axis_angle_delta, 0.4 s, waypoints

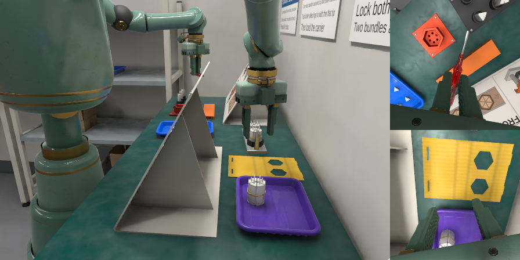R 376 -390 116, 1 0 -100, 91 -42 1, 50. L 576 166 176, 0 0 -100, 100 -1 0, 12. Base. Camera -136 -860 360, 53 78 -33, 82 -57 -1

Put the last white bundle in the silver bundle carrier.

right position: -7.6 -7.5 -0.3; rotation: -0.02 0.02 1.00 28.3
left position: 0.0 0.0 0.0; gripper: 0.0
base: 0.0 0.0 0.0
